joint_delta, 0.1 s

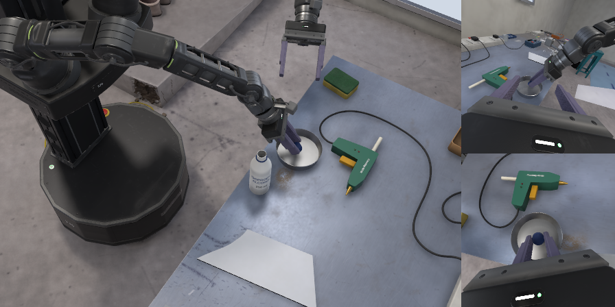R joints -21 72 -1 60 -33 27 -161, 730 90 46, 48 20 -85, 40 -92 0, 28. L joints 19 48 -12 75 64 72 53, 658 223 177, 38 -85 -37, -91 -41 0, 88. Torso joints 560. Camera 1040 -715 1301, -30 46 -84, 84 54 0

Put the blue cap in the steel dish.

R501514494496496487506492 L500500500501500499499500
